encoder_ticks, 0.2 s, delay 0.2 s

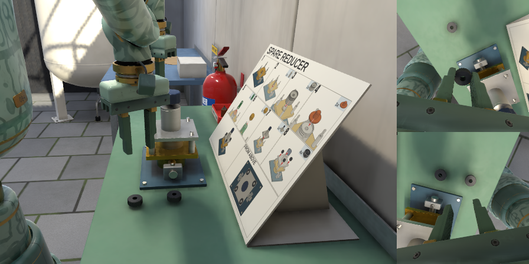R joints 96 28 -117 112 -120 77 -55, 383 -111 975, 0 0 -100, -88 -48 0, 35. L joints 99 33 -111 110 112 -85 152, 413 132 1026, 1 0 -100, 77 -64 0, 26. Torso joints 429. Base. Camera 421 -661 1225, 12 92 -38, 99 -13 2
3142,2367,711,3318,686,2920,1417,35,3171,2427,790,3299,3327,1077,3772,26,429,0,0,2048

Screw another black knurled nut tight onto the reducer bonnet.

3088,2379,636,3302,631,2831,1258,35,3169,2280,801,3240,3347,1086,3852,0,429,0,0,2048
